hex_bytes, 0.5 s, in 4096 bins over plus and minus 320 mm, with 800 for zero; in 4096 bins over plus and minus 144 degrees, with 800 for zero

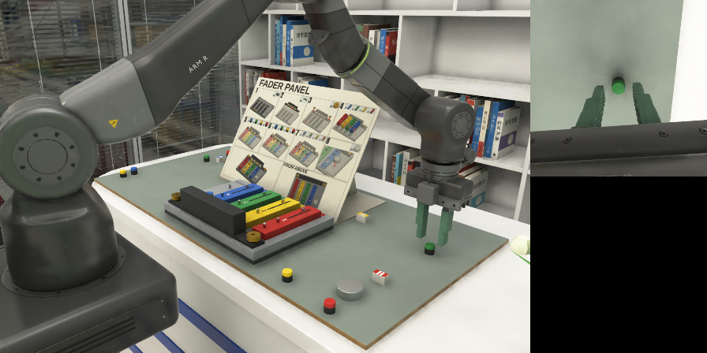R 316 417 811, 0 100 0, 67 0 -75, 34. Base. Camera 465, 0 34 94, 100 1 0

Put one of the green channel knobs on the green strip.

7F47FF87A800800800FFF800800800
